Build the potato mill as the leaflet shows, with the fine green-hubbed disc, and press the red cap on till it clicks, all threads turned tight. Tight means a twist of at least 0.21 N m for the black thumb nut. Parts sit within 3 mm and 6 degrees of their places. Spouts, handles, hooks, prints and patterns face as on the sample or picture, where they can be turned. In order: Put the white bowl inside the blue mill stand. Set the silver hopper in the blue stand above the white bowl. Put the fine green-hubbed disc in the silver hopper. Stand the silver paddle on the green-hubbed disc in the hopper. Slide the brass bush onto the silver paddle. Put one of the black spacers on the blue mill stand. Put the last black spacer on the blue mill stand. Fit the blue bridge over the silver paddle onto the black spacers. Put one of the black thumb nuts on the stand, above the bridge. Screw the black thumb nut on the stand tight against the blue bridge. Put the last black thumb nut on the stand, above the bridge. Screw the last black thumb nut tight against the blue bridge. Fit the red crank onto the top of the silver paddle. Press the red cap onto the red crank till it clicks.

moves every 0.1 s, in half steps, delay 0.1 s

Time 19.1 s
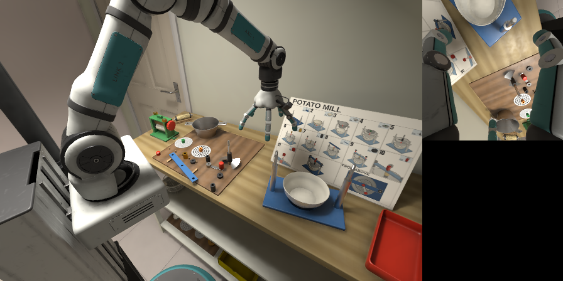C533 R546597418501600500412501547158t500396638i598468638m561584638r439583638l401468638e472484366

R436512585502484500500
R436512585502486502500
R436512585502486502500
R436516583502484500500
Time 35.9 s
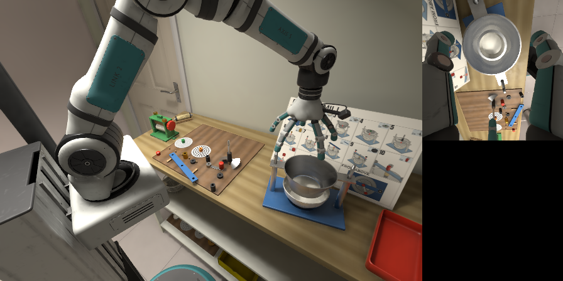C533 R568593383500600500401500511158t500400641i596469640m559582640r441581640l404469640e480486354

Rt500509505i491503506m495492506r506493506l509503506
hold
hold
Rm499499500
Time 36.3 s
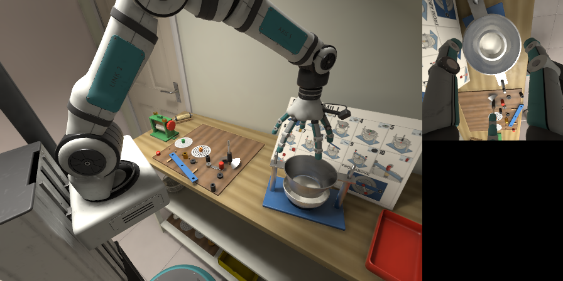C533 R568593383500600500401500511158t500410647i587472646m554573647r447574646l413472647e480486354

Rr500499500
R492494503t500503500i496501500m498497500r502497500l504501500
R485488510t500507500i493502500m496495500r504494500l507502500
R467486524t500510500i491503500m494492500r506492500l509503500
R445488544t500511500i490503500m494492500r506491500l510503500
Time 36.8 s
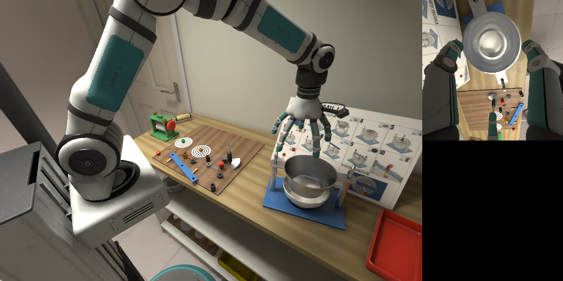C533 R566592384500600500401500511157t500413647i582473647m551570647r449570647l418473647e479485355

R429494558t500509499i490503499m494492499r506491499l510503499
R420502565t500506499i490503499m493492499r506491499l509503499
R418508565t500505500i491503500m493491500r506491500l509503500
R418512565t500505500i491503500m493491500r506492500l509503500
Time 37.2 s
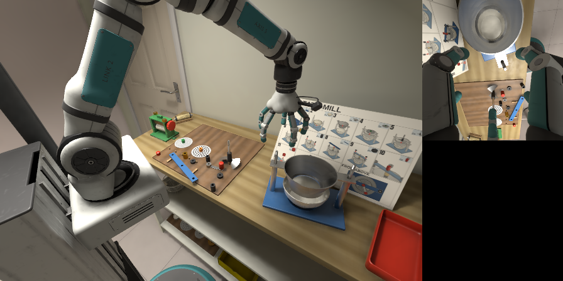C533 R552591396500600499401500511131t500426646i569477647m543559646r457559647l431477647e471480358

R420514565t500507500i490504500m493491500r507491500l510504500
R420514565502500500500t500508500i489504500m493490500r507491500l511504500
R420516565t500509500i489504500m493490500r507490500l511504500
R420518565t500509500i489503500m493490500r507490500l511503500
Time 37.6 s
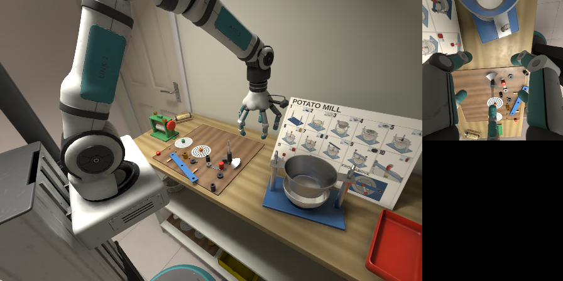C533 R534595411501600499401501511109t500433646i558481647m535549646r465549646l442481647e463478362

R420518563t500508500i489504500m493490500r507490500l511503500
R420518563t500508500i489504500m493490500r507490500l511503500
R420520563t500509500i488504500m493490500r507490500l511504500
R420520563t500510500i488504500m493490500r507490500l512504500
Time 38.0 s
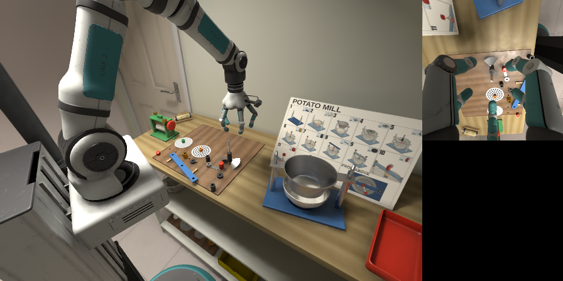C533 R516599426501600500401501511083t500444646i546485647m527537647r473537647l454485647e458477367

R420522563t500511500i488504500m493490500r507490500l512504500
R422524563t500511500i489503500m493490500r507490500l512504500
R422524563t500511500i489503500m494491500r507491500l512504500
R422524561t500511500i494502500m497496500r503496500l506502500
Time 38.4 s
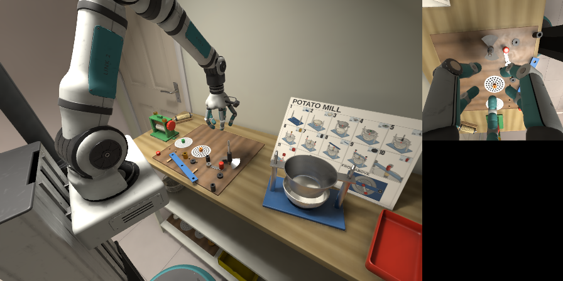C533 R499604441501600500401501511056t500456646i532490647m519526647r481526647l468489647e453479374

R422526561t500511501i495502500m498497500r503497500l505502500
R422526561t500511500
R422528561t500502499i494502498m497495498r504495498l506502498
R422530561t500506497i488504495m493490495r507490495l512504495
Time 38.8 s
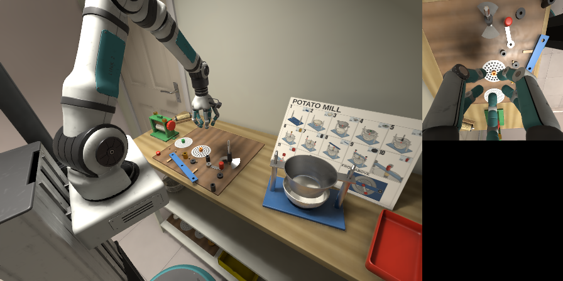C533 R482611456501600500401501511039t500470647i525492647m515521647r485521647l475492647e449483384

R424532562t500503500i499500500m500501500r499500500l500500499
R424534562t500506499i496501498m497497498r502497498l504501498
R425536560t500509497i491503495m494492495r506492495l509503495
R425538558t500500501i504498502m502503502r498504502l496499502
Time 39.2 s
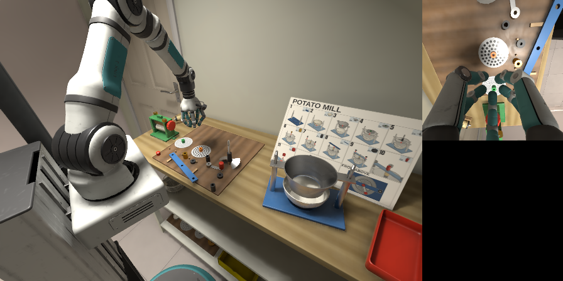C533 R465618470501600499401501511029t500475646i519494645m512517645r488517645l480494645e444490395

R427542558i507498503r496506503
R431548554l491497504
R442554546
R458554533
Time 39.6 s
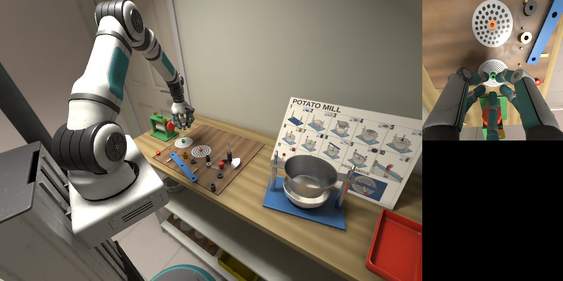C533 R449628484501600499401501511031t500475647i522493646m513519646r487519646l478493646e438500406

R476546517m501501500
R491532505
R498516498
R498504496
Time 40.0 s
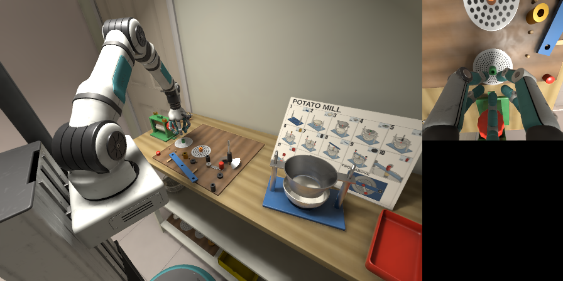C533 R442639489500600500401500511034t500475647i524493646m514520647r486520646l477493646e435508412

hold
hold
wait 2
R500498496
R503498494
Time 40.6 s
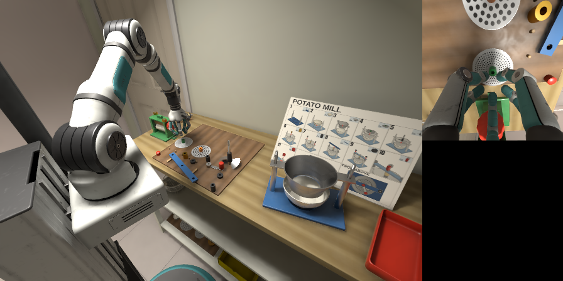C533 R442640489500600500401500511034t500475647i524493646m515520647r486520646l477493646e435509412

hold
hold
hold
R500508496
